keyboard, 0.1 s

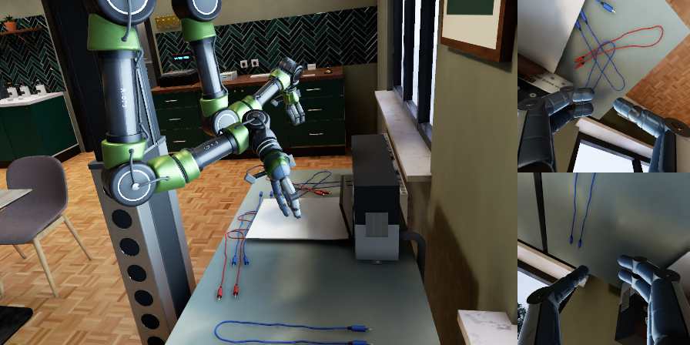R 35 439 845, 25 94 -24, -23 30 93, 42, tips 0 -30 145, 12 29 146, -12 29 146. L 111 393 1516, 16 99 2, -29 2 96, 24, tips 0 21 130, 12 -20 131, -12 -20 131. Base. Camera 679, -4 36 93, 99 11 0

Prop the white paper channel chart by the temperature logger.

R> d9 f4 w25 k1 q4 l1 z4
